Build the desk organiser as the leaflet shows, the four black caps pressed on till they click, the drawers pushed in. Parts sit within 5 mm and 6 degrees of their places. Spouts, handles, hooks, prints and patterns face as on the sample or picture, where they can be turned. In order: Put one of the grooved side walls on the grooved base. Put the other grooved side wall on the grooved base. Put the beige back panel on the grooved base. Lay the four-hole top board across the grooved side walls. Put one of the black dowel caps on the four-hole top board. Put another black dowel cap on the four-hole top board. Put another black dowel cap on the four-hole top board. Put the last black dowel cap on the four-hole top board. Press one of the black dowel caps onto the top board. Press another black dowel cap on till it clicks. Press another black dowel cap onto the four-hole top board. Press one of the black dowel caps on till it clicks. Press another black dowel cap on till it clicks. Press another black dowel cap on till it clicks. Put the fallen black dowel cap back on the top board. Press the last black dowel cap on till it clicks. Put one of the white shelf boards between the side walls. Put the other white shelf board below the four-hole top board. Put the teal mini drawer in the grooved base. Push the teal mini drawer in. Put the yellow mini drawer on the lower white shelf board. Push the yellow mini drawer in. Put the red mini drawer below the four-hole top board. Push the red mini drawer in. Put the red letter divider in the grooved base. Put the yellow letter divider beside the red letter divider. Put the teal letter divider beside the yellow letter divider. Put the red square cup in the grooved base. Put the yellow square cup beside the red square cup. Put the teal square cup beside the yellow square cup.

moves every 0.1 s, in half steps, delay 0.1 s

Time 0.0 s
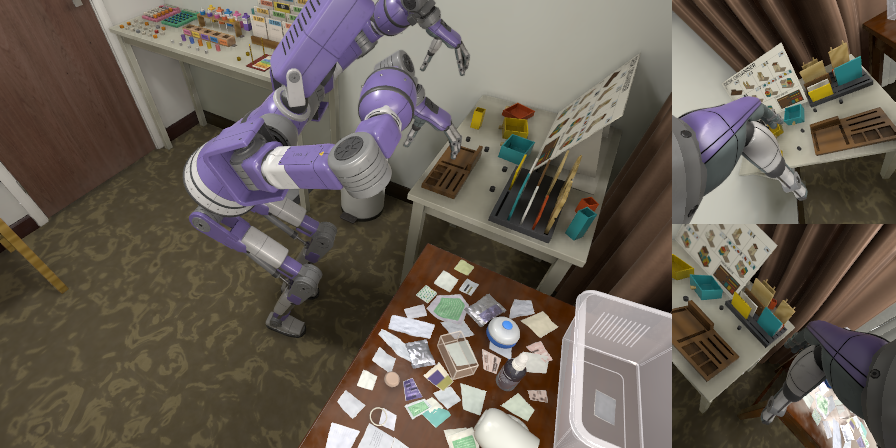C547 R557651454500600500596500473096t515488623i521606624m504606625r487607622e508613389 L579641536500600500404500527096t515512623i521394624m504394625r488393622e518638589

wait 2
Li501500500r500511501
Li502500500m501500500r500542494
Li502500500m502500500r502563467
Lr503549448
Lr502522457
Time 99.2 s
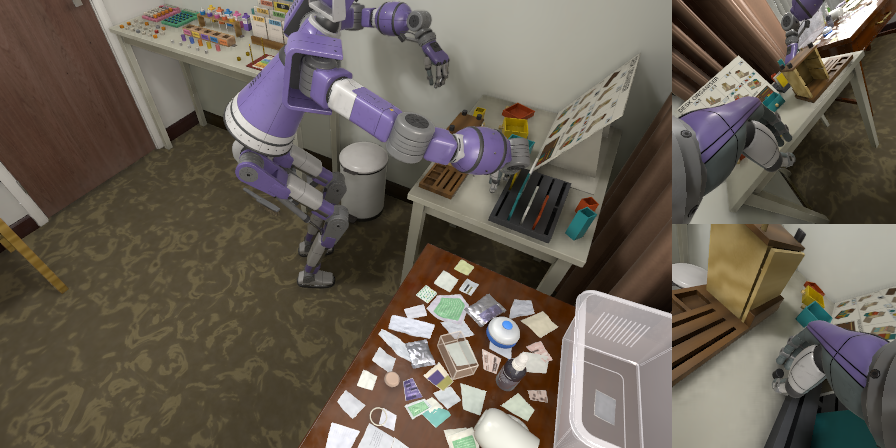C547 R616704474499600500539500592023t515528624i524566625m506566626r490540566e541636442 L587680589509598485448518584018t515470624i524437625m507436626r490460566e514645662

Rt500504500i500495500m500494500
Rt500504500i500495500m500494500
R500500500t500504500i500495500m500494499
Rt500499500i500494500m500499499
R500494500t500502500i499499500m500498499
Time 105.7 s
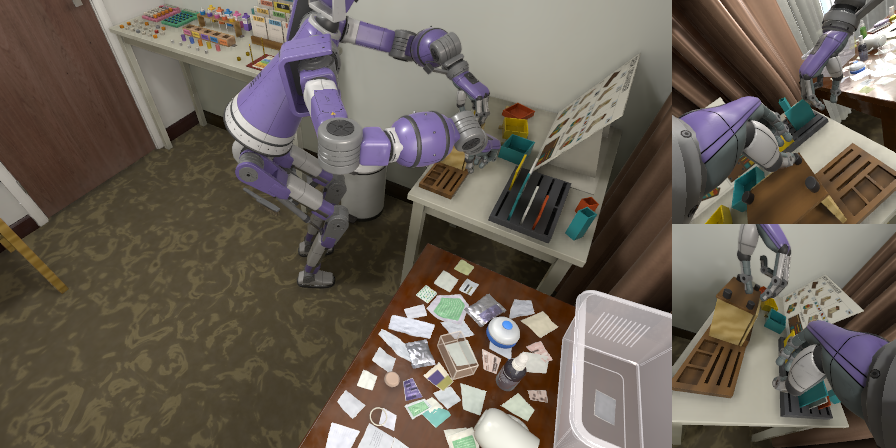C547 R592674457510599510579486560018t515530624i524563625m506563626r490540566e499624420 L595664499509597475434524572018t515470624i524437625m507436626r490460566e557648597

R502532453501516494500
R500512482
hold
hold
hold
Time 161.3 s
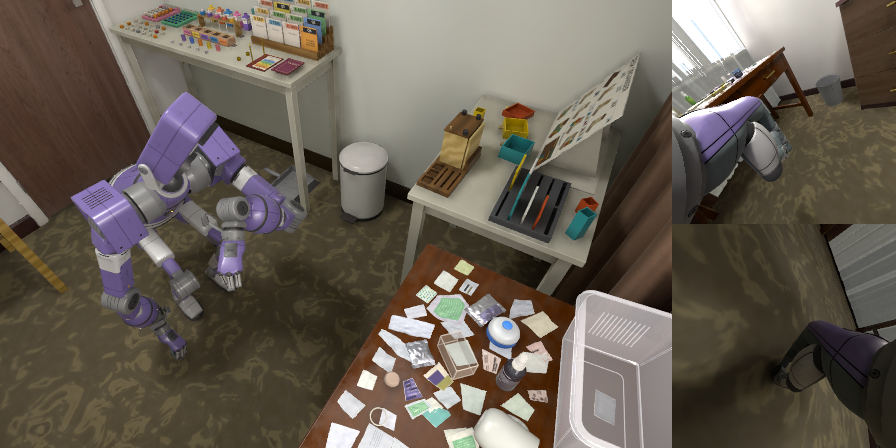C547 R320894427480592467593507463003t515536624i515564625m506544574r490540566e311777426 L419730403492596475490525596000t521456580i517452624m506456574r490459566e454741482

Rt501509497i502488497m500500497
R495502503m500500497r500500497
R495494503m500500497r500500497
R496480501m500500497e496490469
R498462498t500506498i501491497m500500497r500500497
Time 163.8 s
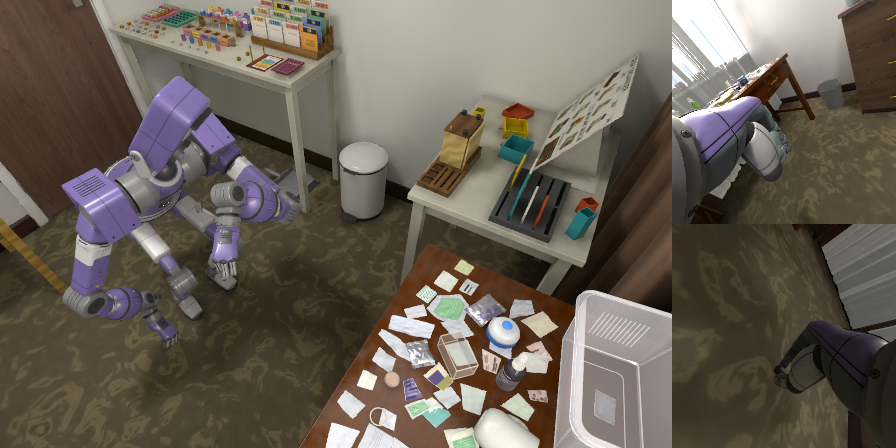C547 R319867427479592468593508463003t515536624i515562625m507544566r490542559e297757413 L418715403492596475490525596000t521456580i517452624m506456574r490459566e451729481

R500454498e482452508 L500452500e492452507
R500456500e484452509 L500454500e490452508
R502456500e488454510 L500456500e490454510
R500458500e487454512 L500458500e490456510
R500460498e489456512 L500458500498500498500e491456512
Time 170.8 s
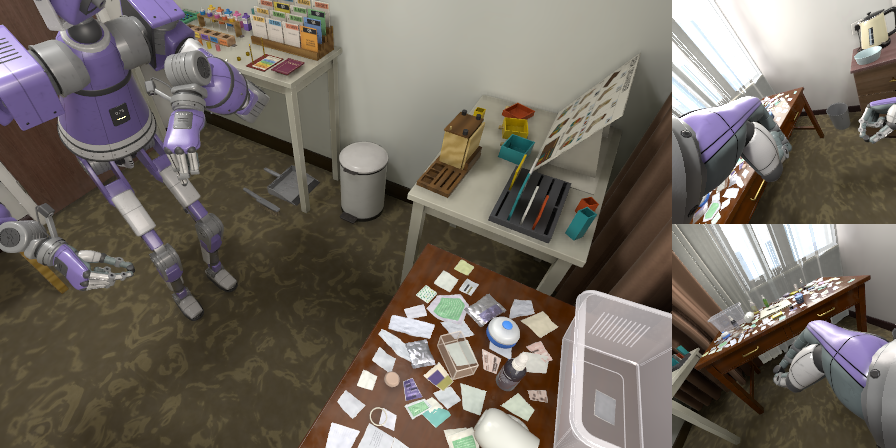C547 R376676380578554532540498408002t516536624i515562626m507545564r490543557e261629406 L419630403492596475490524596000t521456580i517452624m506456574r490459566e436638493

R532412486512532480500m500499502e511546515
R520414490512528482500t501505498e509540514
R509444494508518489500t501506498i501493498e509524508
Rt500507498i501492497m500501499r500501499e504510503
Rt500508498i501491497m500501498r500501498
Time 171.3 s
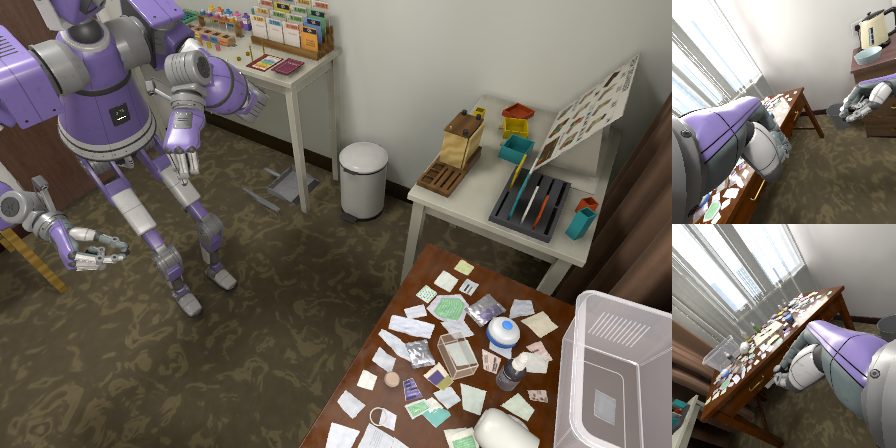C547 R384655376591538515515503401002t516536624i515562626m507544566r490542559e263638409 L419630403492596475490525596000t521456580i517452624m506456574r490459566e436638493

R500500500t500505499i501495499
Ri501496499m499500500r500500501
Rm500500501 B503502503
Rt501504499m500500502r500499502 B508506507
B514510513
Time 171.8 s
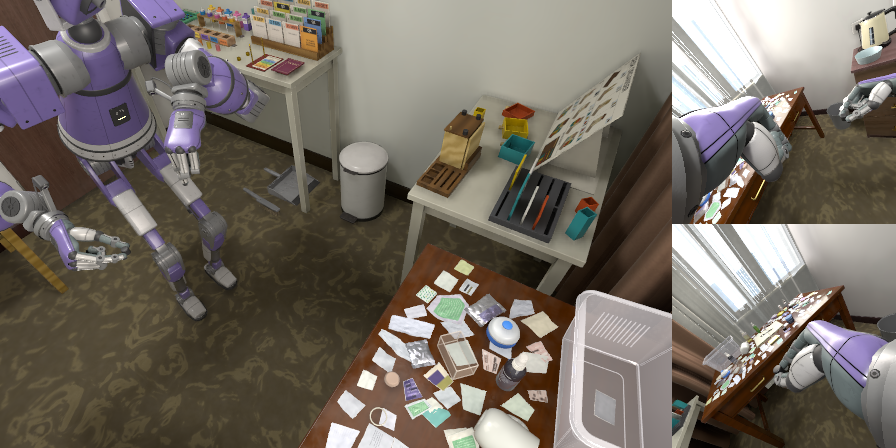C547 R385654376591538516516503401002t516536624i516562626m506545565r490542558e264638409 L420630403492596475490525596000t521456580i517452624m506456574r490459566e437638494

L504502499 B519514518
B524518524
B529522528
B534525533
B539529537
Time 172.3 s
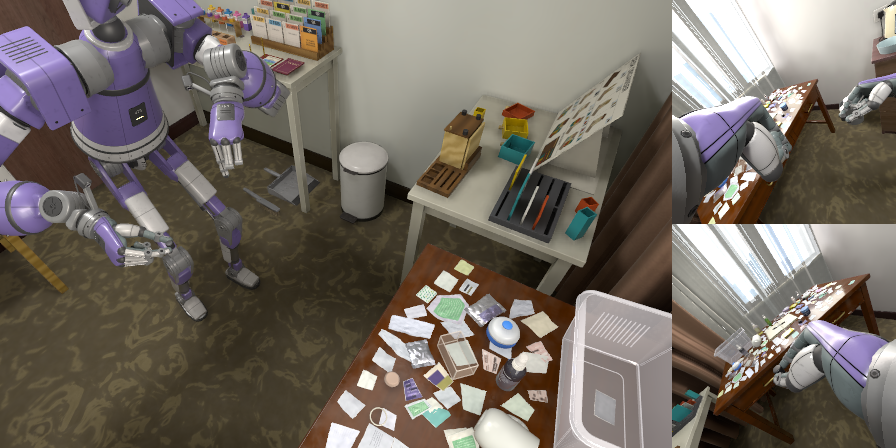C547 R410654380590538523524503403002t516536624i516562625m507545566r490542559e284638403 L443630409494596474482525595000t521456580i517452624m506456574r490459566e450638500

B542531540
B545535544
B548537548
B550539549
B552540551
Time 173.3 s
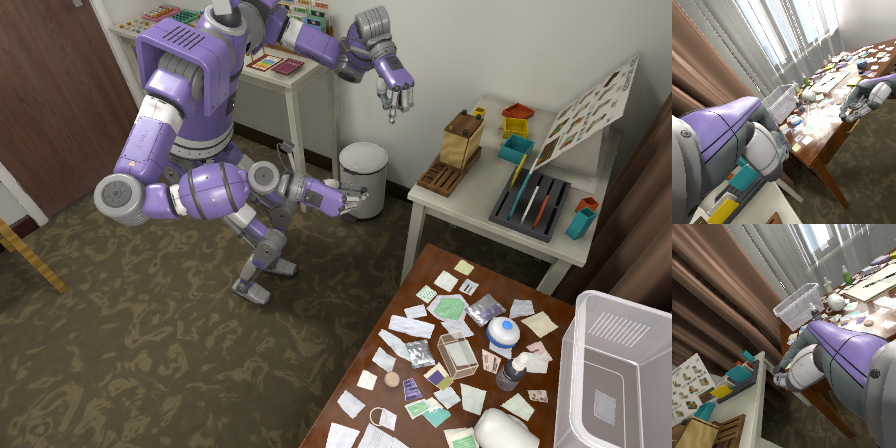C547 R515655420576538553556503417002t516536624i516562625m507545566r490542559e386638397 L536630458503596474450524583000t521456580i517452624m506456574r490459566e509638545

B551539551
B550538550
B547536546
B543533542
B541531540
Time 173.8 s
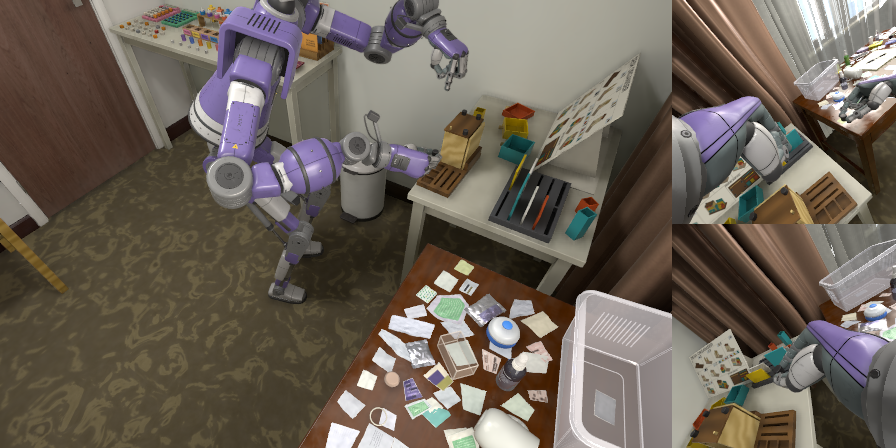C547 R562655453565538566570503429002t516536624i516562625m507545566r490542559e439638408 L574630495508596475436524573000t521456580i517452624m506456574r490459566e534638576

B536527535
B532524531
B528521527
B522516521
B517512516
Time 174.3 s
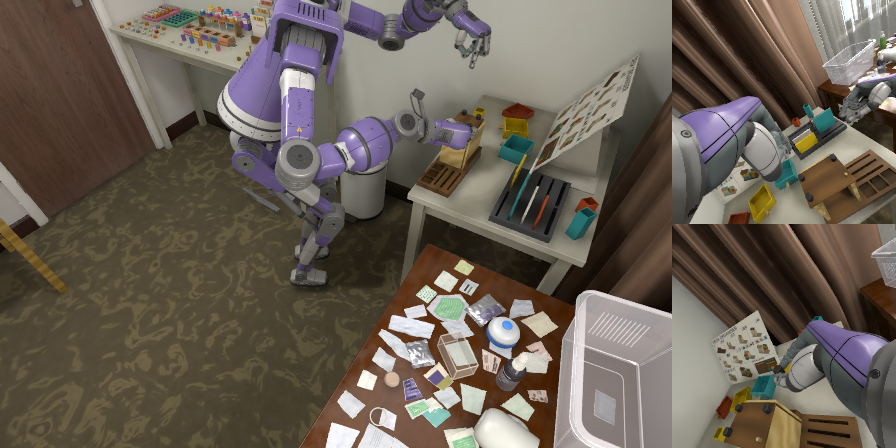C547 R588655480557538573578503437002t516536624i516562625m507545566r490542559e475638422 L596630523511596476428524564000t521456580i517452624m506456574r490459566e547638600

B512508511
B506504506
hold
hold
hold
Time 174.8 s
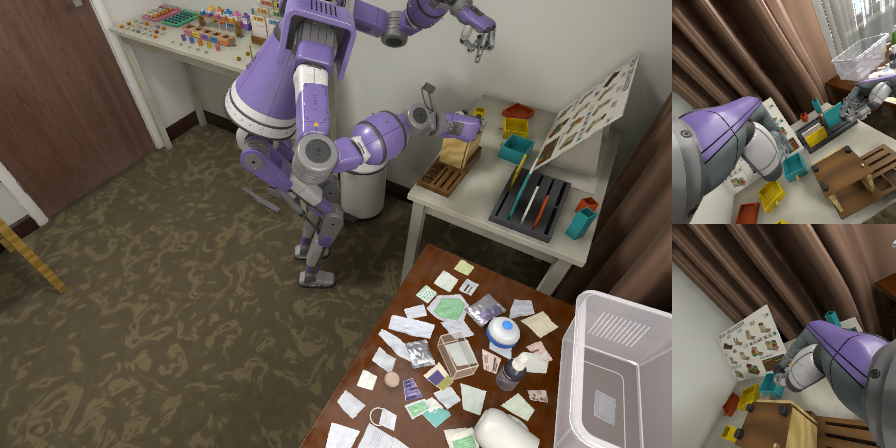C547 R594655486555538574580503440002t516536624i516562625m507545566r490542559e484638426 L600630529512596476426524562000t521456580i517452624m506456574r490459566e550638607

hold
hold
hold
hold
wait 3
R480514539505490497500 L482534486493510492500
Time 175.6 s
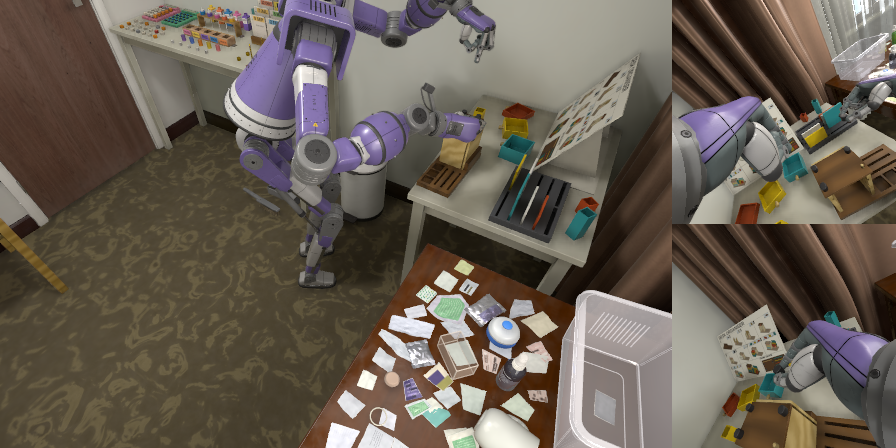C547 R594655486555538574580503440002t516536624i516562625m507545566r490542559e484638426 L600630529512596476426524562000t521456580i517452624m506456574r490459566e550638607

R462530576507482495500 L469570471487520485500
R450544590498490498500 L473586464483526482500
R452548582488502499500e476580556 L486582460483528484500
R469546551490506500500e480560547 L503580466484530488500
R488538520494504501500e484534529 L514578474485532493500
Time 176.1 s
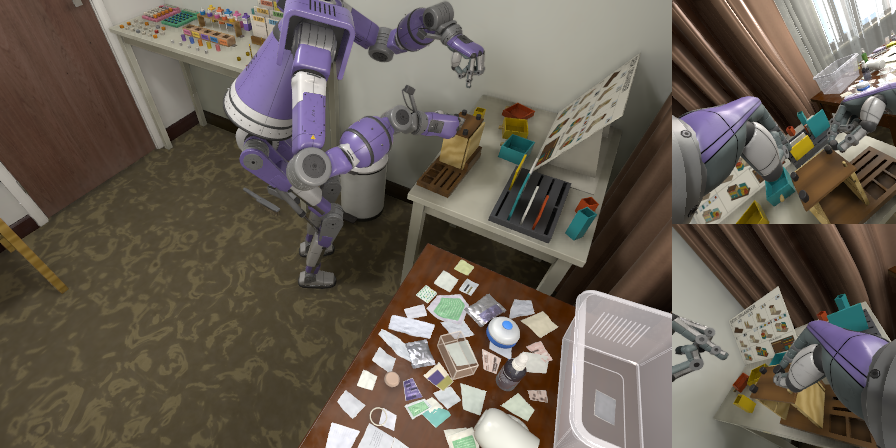C547 R583664504552539576583500444002t516536624i516562625m507545566r490542559e480652435 L596647521517591462443541571000t521456580i517452624m506456574r490459566e540652609

R498528502e489514514 L520576484487532493500
R500512500e495504505 L520564492487528493500
R500506500e500502500 L513542497493518496500
Re500500498 L505516497496508499500
hold
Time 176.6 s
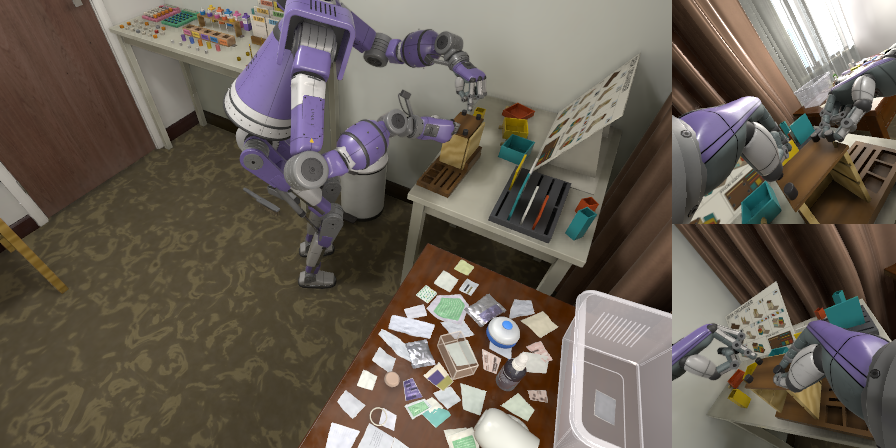C547 R583669505552540575582499443002t516536624i516562625m507545566r490542559e477657439 L599663517511586450462550578000t521456580i517452624m506456574r490459566e536656609

L500500500
hold
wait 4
L500498500
hold
hold
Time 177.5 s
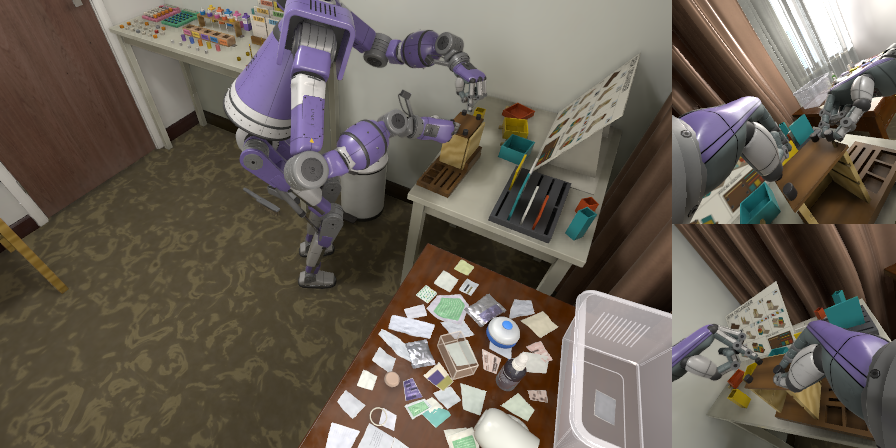C547 R583669505552540575582499443002t516536624i516562625m507545566r490542559e477657439 L599663517511586449463551578000t521456580i517452624m506456574r490459566e536657609

hold
R498502500
R498506500
R500508498
R500510500
R500508500
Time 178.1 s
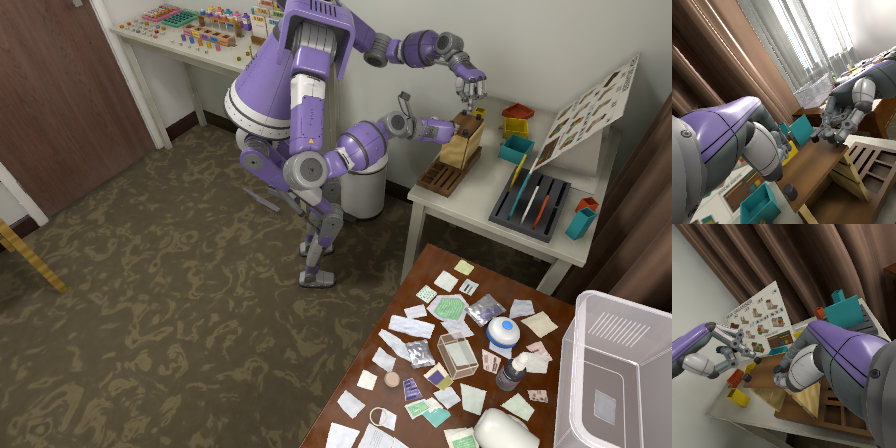C547 R583670505552540575582499443002t516536624i516562625m507545566r490542559e477657439 L599663517511586449463551578000t521456580i517452624m506456574r490459566e536656609

R500508500
R500504500
hold
hold
R500504500
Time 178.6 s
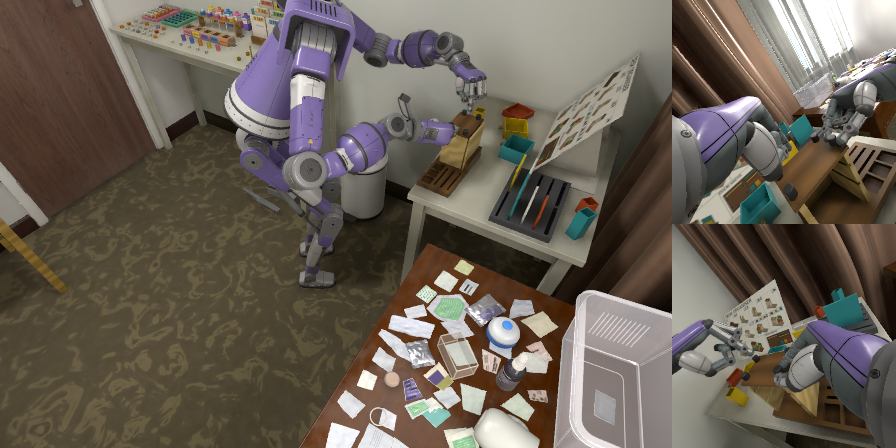C547 R583671505552540575582499443002t516536624i516562625m507545566r490542559e476657440 L599663517511586449463551578000t521456580i517452624m506456574r490459566e536656609

R500506500
R500506500
hold
hold
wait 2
R500502500t501504499i500497499
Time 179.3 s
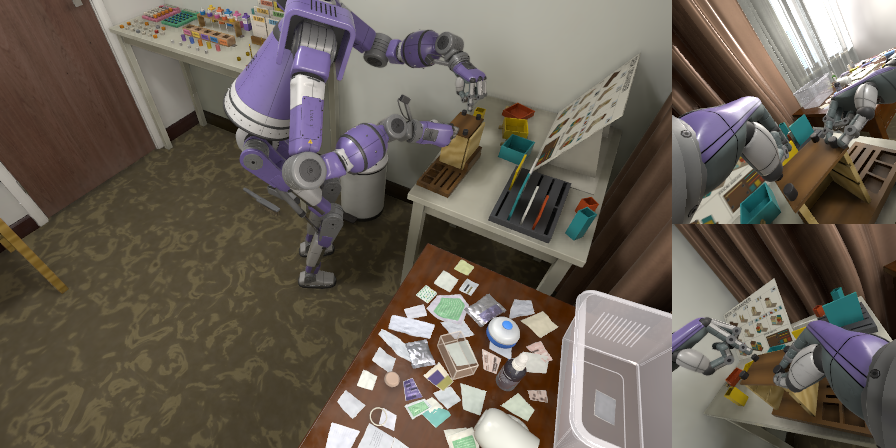C547 R583672505552540575582499443002t516536624i516562625m507545566r490542559e476658440 L599663517511586449463551578000t521456580i517452624m506456574r490459566e536656609

Rt500501500i500499500
Rt500499500i500501500
Rt500498500i500501500
Rt500498500i500502500
Rt500497500i500503500
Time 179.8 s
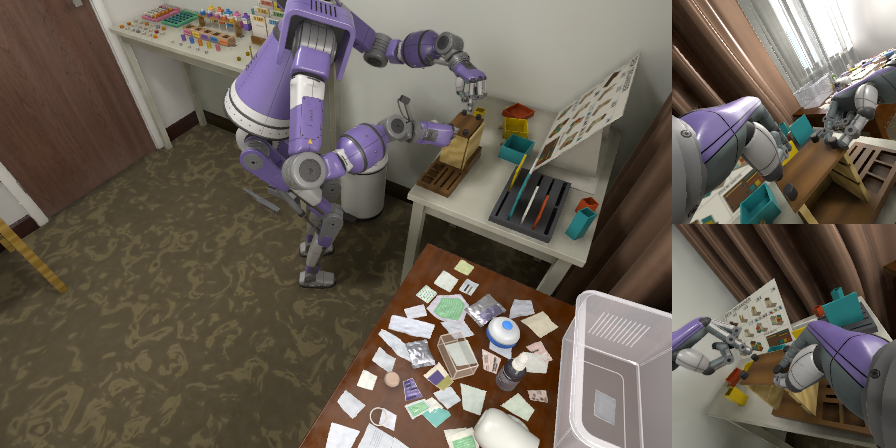C547 R583672505552540575582499443004t517535624i516563626m507545566r490542559e476658440 L599663517511586449463551578000t521456580i517452624m506456574r490459566e536656609

Rt500493500i500506500m500500501r500500501
Rt499493500i499507500m500499503r500499504
Ri499507500m500499504r500499505
Rm500499505r500499505
R498500498i499503500
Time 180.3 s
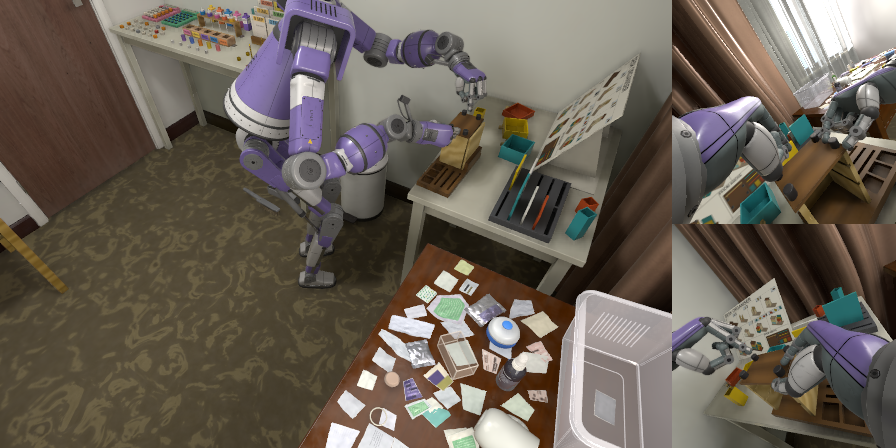C547 R583672505552540575582499443015t516527625i516569625m507544569r490541563e476658440 L599663517511586449463551578000t521456580i517452624m506456574r490459566e536656609

R493498486m500500503
R486494477i499501500
R482492470i499500500
R485494466i500497500
R494516452i500496500
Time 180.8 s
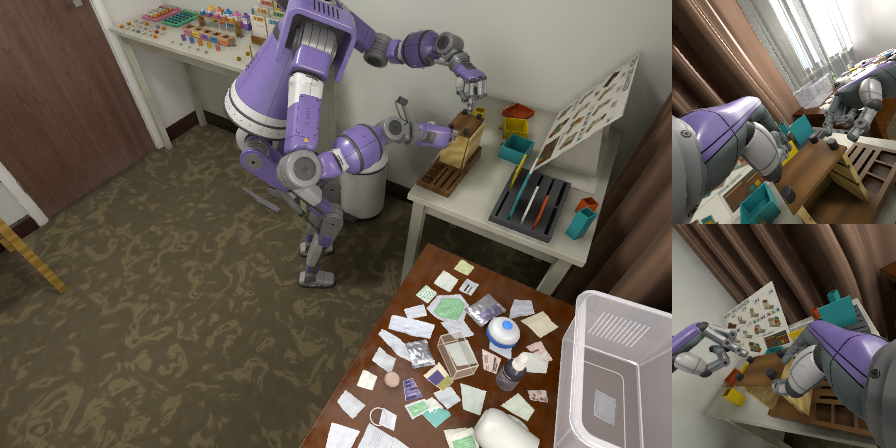C547 R580671501552540575582499443017t516526625i515572625m507543573r490540565e472654438 L599663517511586449463551578000t521456580i517452624m506456574r490459566e536656609

R506542434
R512554425i500498500
R513550427
R508532453
R501512484
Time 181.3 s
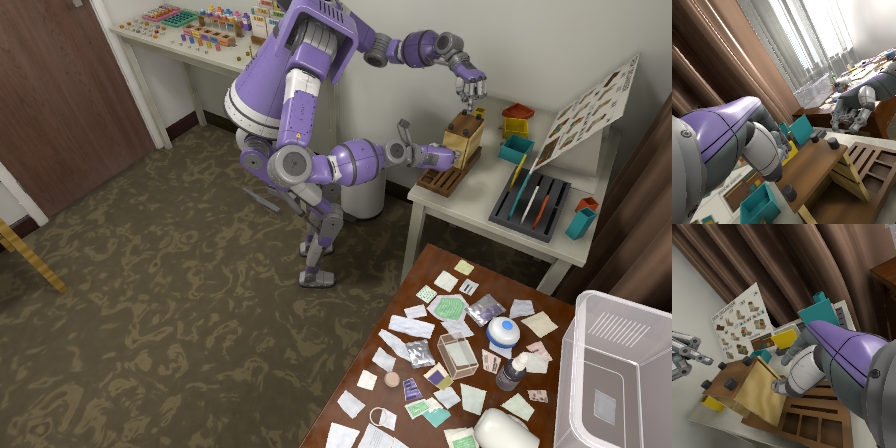C547 R581679486552540575582500443015t516526625i515569625m507543574r490540565e468649434 L599663517511586449463551578000t521456580i517452624m506456574r490459566e536656609

hold
hold
hold
hold
hold
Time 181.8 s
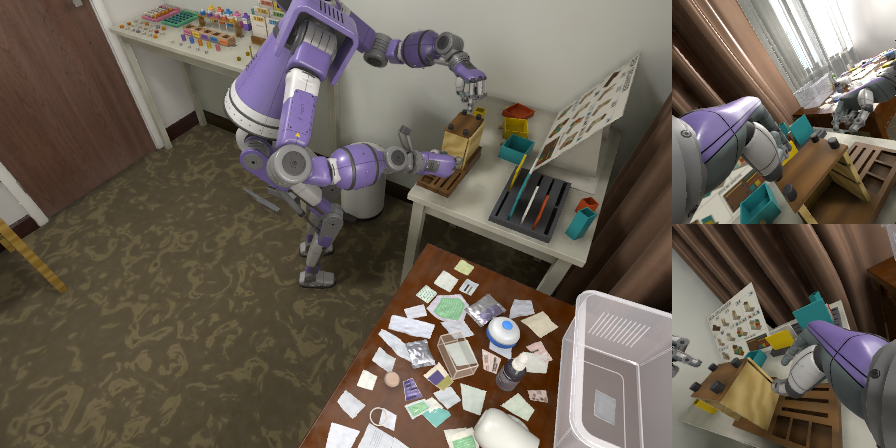C547 R581682482552540575582499443015t515526625i515569625m507543574r490540565e468649434 L599663517511586449463551578000t521456580i517452624m506456574r490459566e536656609

hold
hold
L478502487509490504500
L458504475518478510500
L451502469522472513500
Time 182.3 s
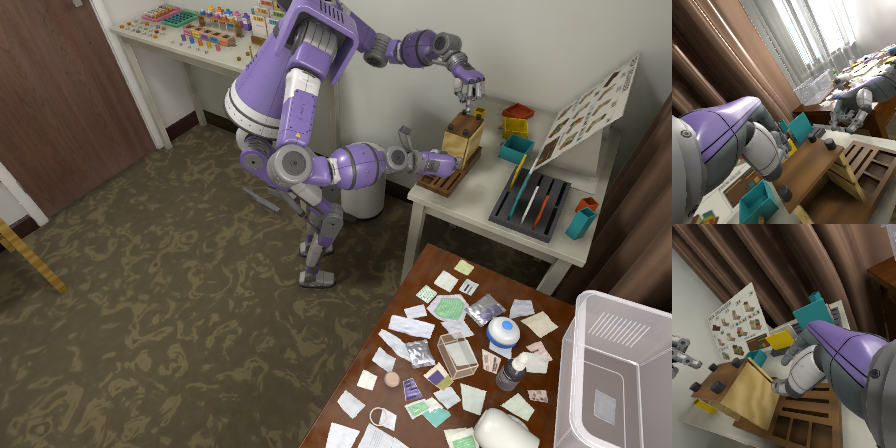C547 R581682482552540575582499443015t515526625i515569625m507543574r490540565e468649434 L598663516511587452460548578000t521456580i517452624m506456574r490459566e536657609

L453502470522472513500
L453502470522472513500
L457502473520472512500
L473500482512482509500
L489500494
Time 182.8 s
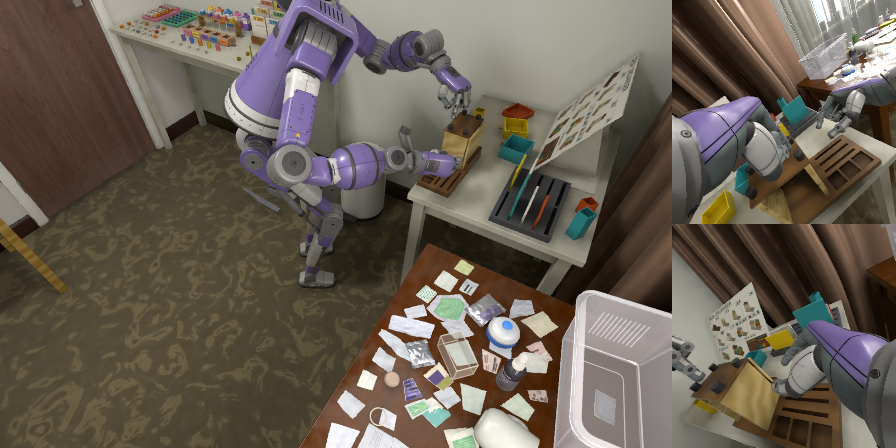C547 R581682482552540575582499443015t515526625i515569625m507543574r490540565e468649434 L584664509510596474435526571000t521456580i517453624m506456574r490459566e536659600

hold
hold
hold
L500514500
L500526500
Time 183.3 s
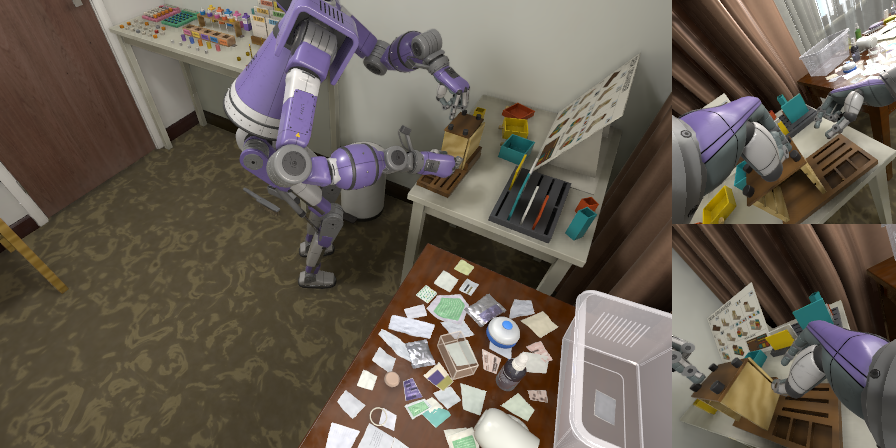C547 R581682482552540575582499443015t515526625i515569625m507543574r490540565e468649434 L584664508509596475434525571000t521456580i517452624m506456574r490459566e536659598

L500528500
L500524502
L500526502502500502500
L499536504505500505500i500499500
L501548506509498508500
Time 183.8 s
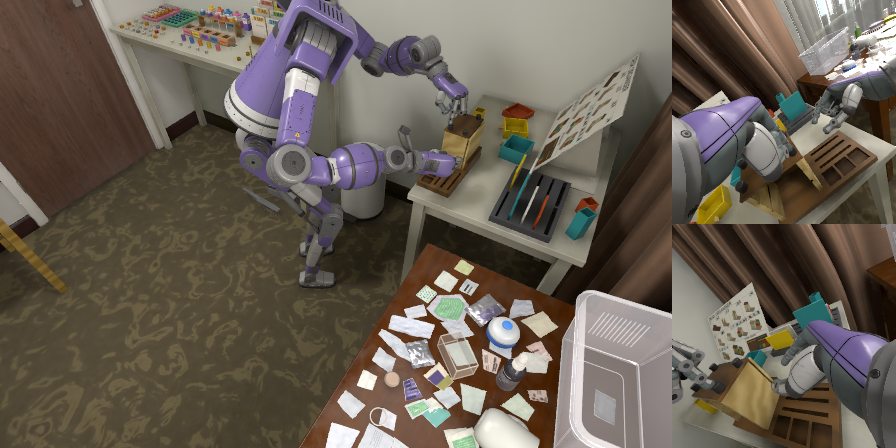C547 R581682483552540575582499443015t515526625i515569625m507543574r490540565e468649434 L584668508509596474434526571000t521456580i517453624m506456574r490459566e534660599

L500558508511498508500i500498501
L500564508i500498501
R504502499 L498568508511500508500
L504502499500500500500i499497501
hold
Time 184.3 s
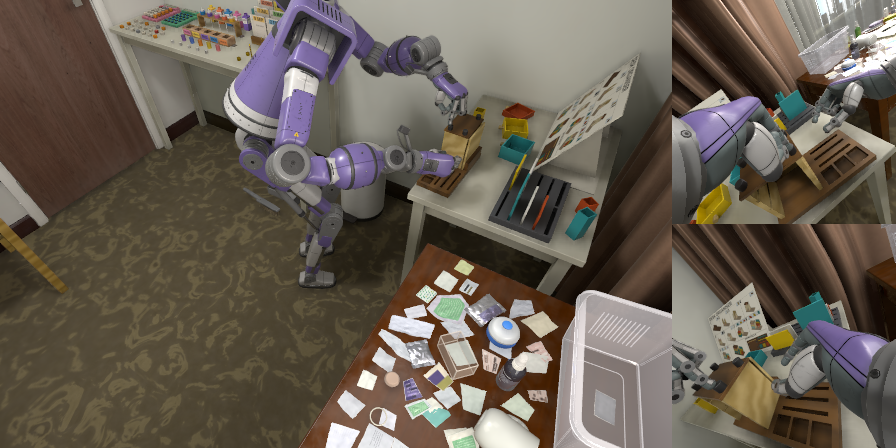C547 R581682483552540575582499443015t515526625i515569625m507543574r490540565e468649434 L584669509509596475434525571000t521456580i517451625m506456574r490459566e534660599

Li500501500
Li500501500
hold
hold
hold
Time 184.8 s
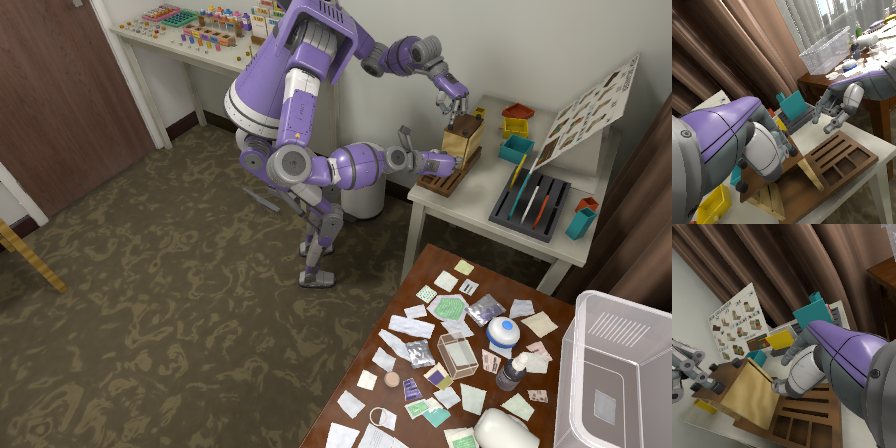C547 R581682482552540575582499443015t515526625i515569625m507543574r490540565e468649434 L584669508509596474434525570000t521456580i517452625m506456574r490459566e534661599

L498494500i500501500
L496482499502500500500
L498464498502502500500
L500454500i500499500
L500468500500500500500
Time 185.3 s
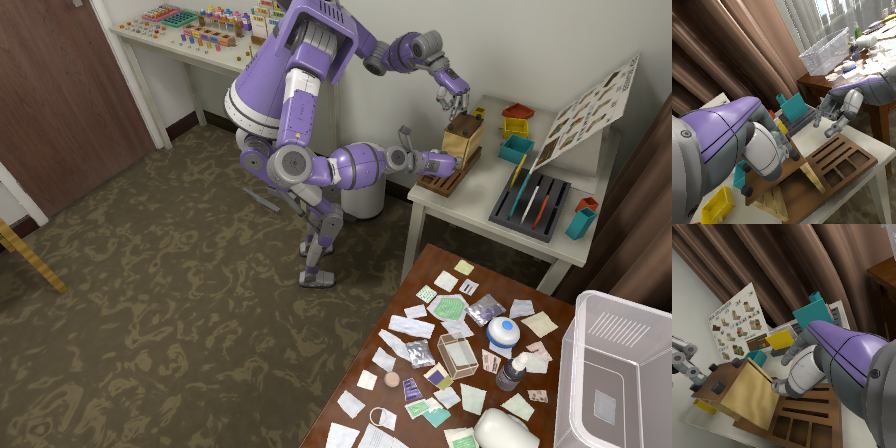C547 R581682482552540575582499443015t515526625i515569625m507543574r490540565e468649434 L584665508509596475434524571000t521456580i517453624m506456574r490459566e536659598

hold
L500498500i500501500
Li500502500
Li500501500
Li500499500
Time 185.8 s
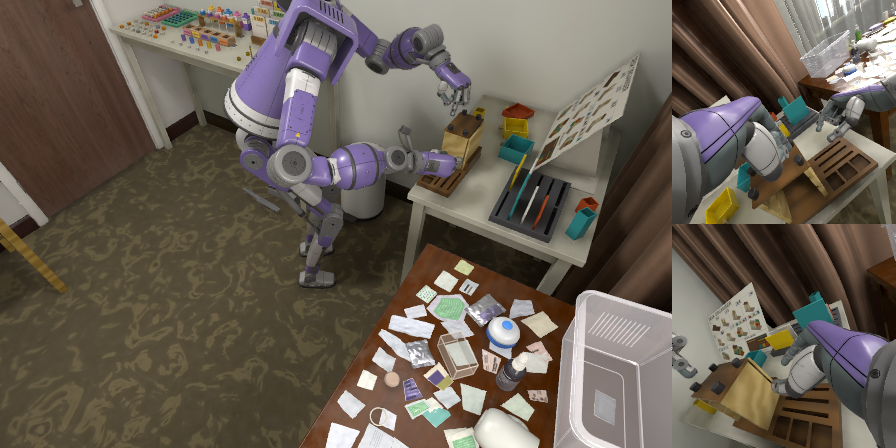C547 R581682482552540575582499443015t515526625i515569625m507543574r490540565e468649434 L584661508509596475434524571000t521456580i517453624m506456574r490459566e538657597

hold
Lt500500508i499490503m500500504
Lt498508528i498471505m499495522
Lt496531542i503454503m498473543
Lt495549533i504458499m499448544
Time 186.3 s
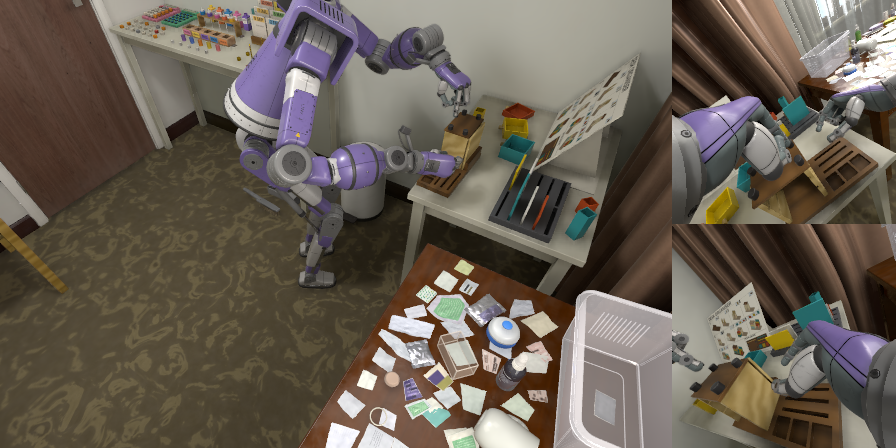C547 R581682482552540575582499443015t515526625i515569625m507543574r490540565e468649434 L584661508509596475434524571000t520459600i516436628m506455590r490459566e538657597

Lt496546514i506468496m500446526
Li505483496m502468506
Lt500512498m502484499
hold
hold
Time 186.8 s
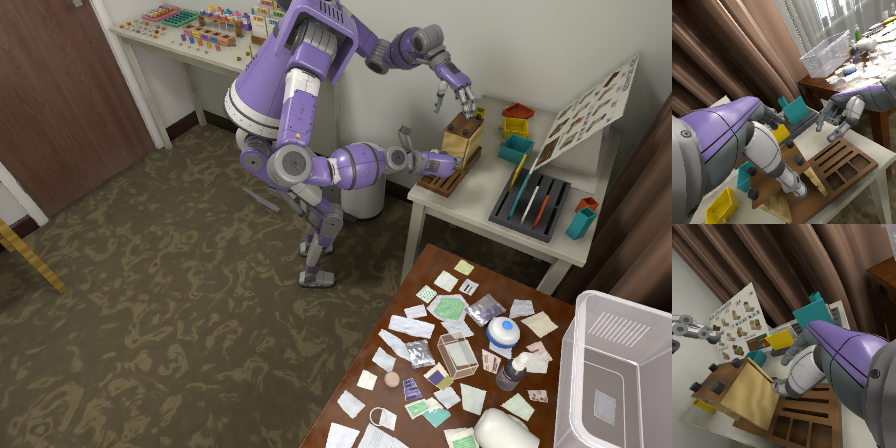C547 R581682482552540575582499443015t515526625i515569625m507543574r490540565e468649434 L584661508509596475434524571096t515512623i524395624m506396625r490459566e538657597

Lm500499500
Rt499496501i501505501m499500505
Rt499484502i500517502m498505523
Rt499472501i505529501m497528544
Rt500469498i505526499m501552543
Rt501477496i503518496m501551525
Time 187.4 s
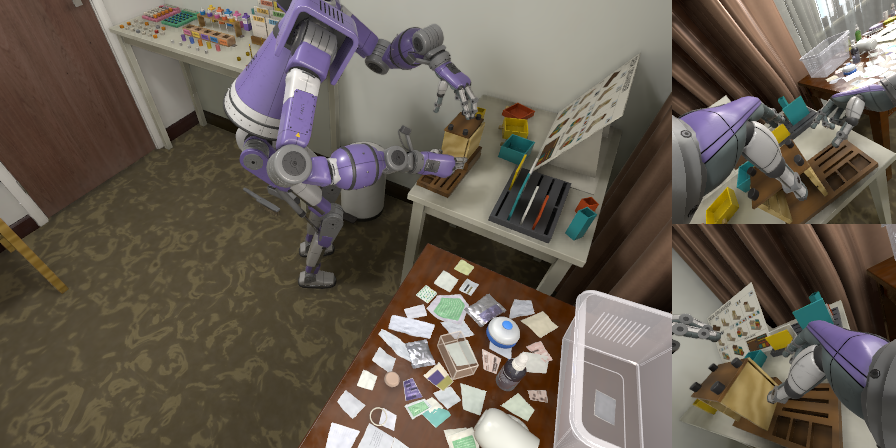C547 R581682482552540575582499443056t514504627i518593627m505558611r490540565e468649434 L584661508509596475434524571096t515513623i524395624m506394625r490459566e538657597

Ri505509497m501535506
Rm501517500
Ri503502500
hold
hold
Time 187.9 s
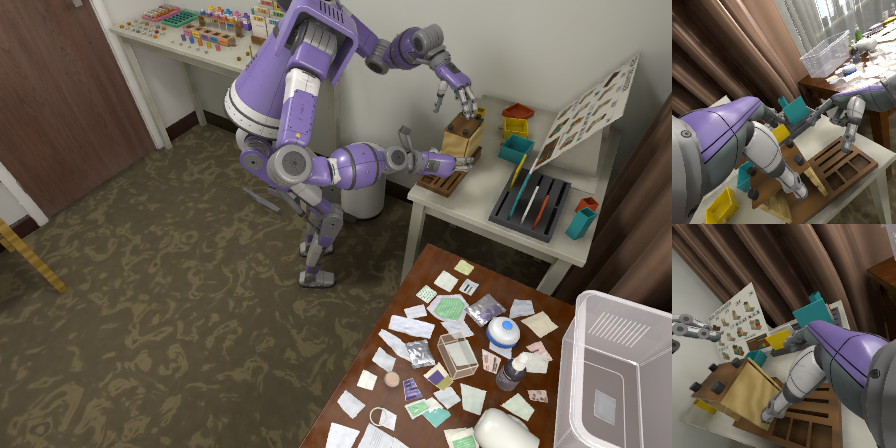C547 R581682482552540575582499443096t515488623i524606624m506606625r490540565e468649434 L584661508509596475434524571096t515513623i524395624m506394625r490459566e538657597

R498508500e494512507 L500498500
R498518500e490530516 Le511506498
R498526500e488544520 Le515514495
R500528500e490548518 Le516518493
R500532500e492548519 Le518520492
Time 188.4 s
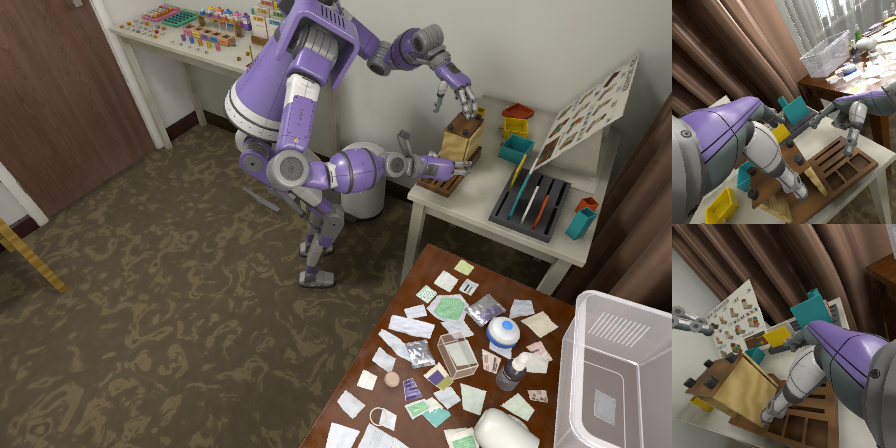C547 R581687482552540575582500443096t516487623i524606624m506606625r490540565e466654437 L584661508509597475434524571096t515513623i524395624m506394625r490459566e539659597

R502526500500500500500e492544517 L500498500e516518491
R502520500e492538517 L500502500e512514492
R502510500e494528517 Le507508495
R500502500e495516513
R500500500e497506505
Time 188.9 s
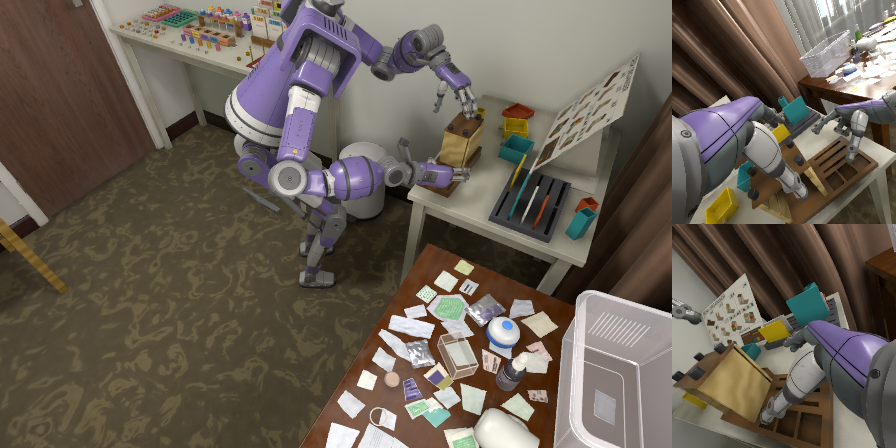C547 R581692483552540575582500443096t515487623i524606624m506606625r490540565e464665441 L584661508509596475434524571096t515513623i524395624m506394625r490459566e543663595

Re500500502
hold
hold
hold
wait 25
R540486492490496508500t500511501i500492501m500494500 L500494537504488501500t500494501i500505501m500506500e511484537
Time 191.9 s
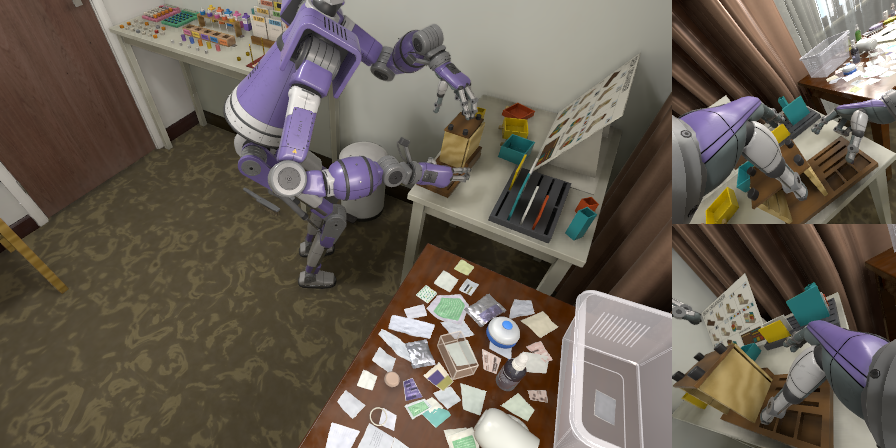C547 R581692482552540575582500443096t515487623i524606624m506606625r490540565e464665442 L584661508509596475434524571096t515513623i524395624m506394625r490459566e542663595

R579470486482494519500t500516501i500486501m500489500 L502488576508476500500t500489501i500511501m500512500e518468571
R597462486477494524500t500515501i500486501m500488500 L511492592508472500500t499488501i500512500m500512500e512466580
R599464488476494526500t499513500i500488500m500488500 L517498594508472500500t499488500i500511500m500512500e500480569
R601464488474494525500t500514500i500488500m500488500 L519500594508474502500t500489500i500511500m500512500
R601466488475494523500t500513500i500489500m500488500 L521500594510476500500t500489500i500512500m500512500
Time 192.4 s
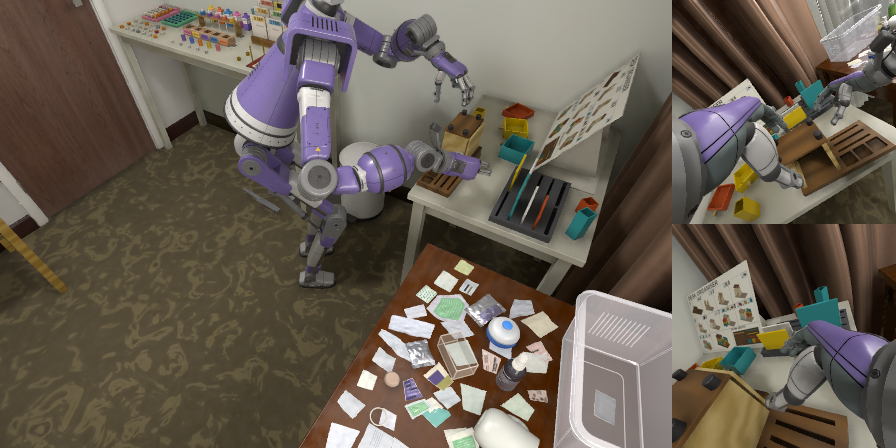C547 R599686480541558570585505447071t515505624i524589626m506593625r490540565e488659433 L586659526513598483422521559076t515499624i524409625m506408625r490459566e544658610

R600468492475496521500t500512500i500488500m500488500 L520502592510480500500t500487500i500511500m500512500
R603470495473496521500t500509500i500488500m500488500 L516502587508482500500t500488500i500512500m500512500
R605476497473496523500t500509500i500487500m500488500 L511502555t500490500i500512500m500512500
R605486497473496521500t500509500i500489500m500488500 L504502519502496500500t500491500i500505500m500505500
R599504494475496519500t500508500i500494500m500489500 Lt500498500i500505500m500505500
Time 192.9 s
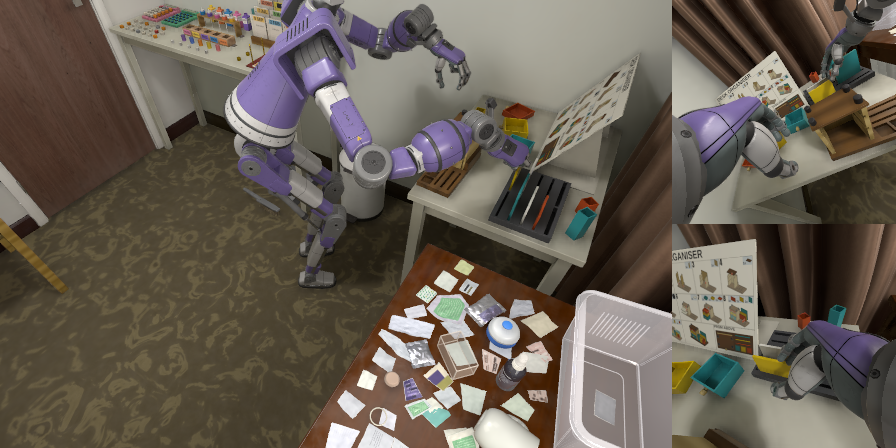C547 R625680477523580555585511449033t515523624i524569626m506573625r490540565e522654440 L590660548515598492413518546038t515481624i524428626m506427625r490459566e540657623

R591518493476496517500t500503500i500497500m500495500 Lt500497500
R556516497484498509500t500499500i500498500m500499500 Li500502500m500502500
Rt500504499i499496499m500498499 Lt501486497i499507498m500506498r500500498
R502500498t500501500i500499500m500499500 Lt500499500i500501500m500501500r501500500
Rt500503499i500499499m500498499 Lt500501500i500499500
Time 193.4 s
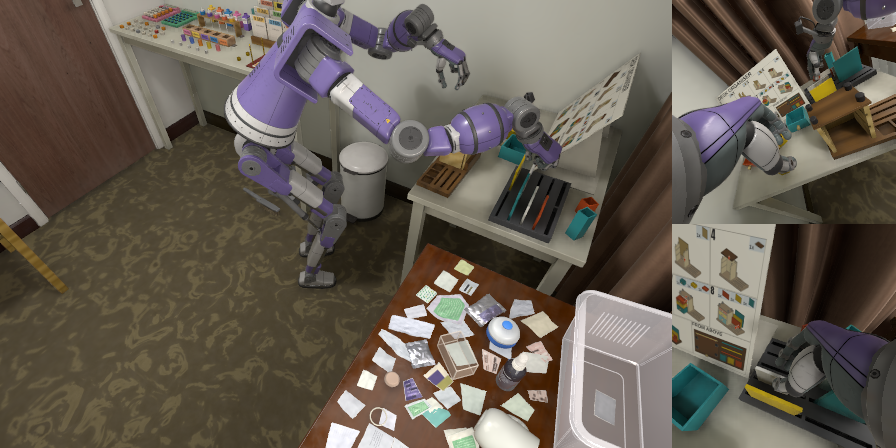C547 R642683476510590543585514450018t515529624i524562626m506564625r490540566e542648454 L591660548515599492413517546024t515473624i523434625m506433625r490459566e540656623

Rt500500501i500502500m500500501 Lr500500501
Ri500501500
hold
hold
Rm500500499
Rt500500499
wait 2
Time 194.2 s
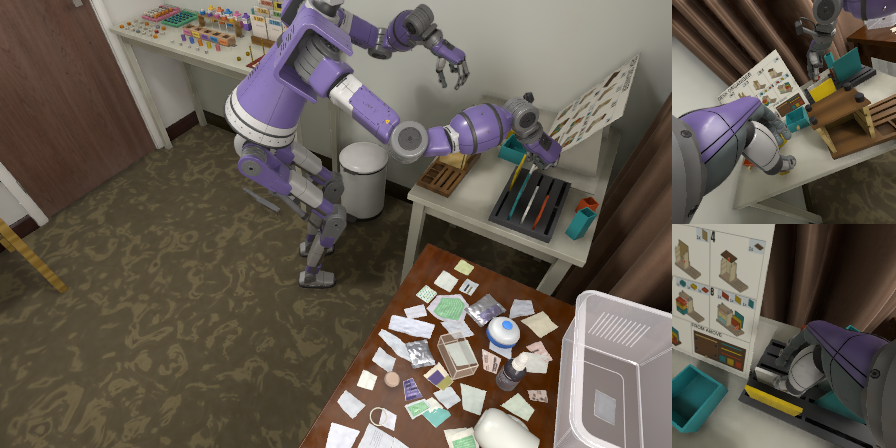C547 R642683476511590542585513450016t515531624i524562625m506563625r490540566e542649454 L591660548515599492413517546026t515474624i524433625m506433625r490460566e540656623

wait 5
R500512500
R500524502500500502500
R500538502
R500540502t500501500i500498500m500498500
R500532500t500504500i500495500m500496500
